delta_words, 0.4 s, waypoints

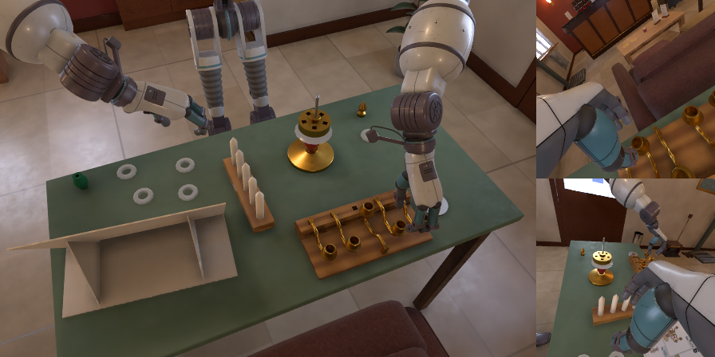R -211 679 702, 7 94 32, 98 -1 -19, 64, tips 22 16 153, 33 100 155, 9 100 154. L 332 806 524, -1 100 2, -34 -2 94, 44, tips 22 -26 153, 34 -90 155, 9 -91 154. Base. Camera 941, 0 79 62, 100 0 0

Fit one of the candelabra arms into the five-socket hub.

R right 0 close 1t500500500i500500500 L down 51 near 2 open 1t500500500i500500500m500500500 B500500500
